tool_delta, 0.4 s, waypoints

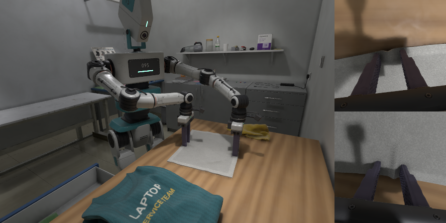R 91 482 921, 0 100 0, -43 0 -90, 39. L 328 482 808, 1 100 0, -43 0 -90, 40. Base. Camera 1299, -1 31 95, 100 3 0

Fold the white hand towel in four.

R500502502500500500495 L500501501500500500495 B500500500
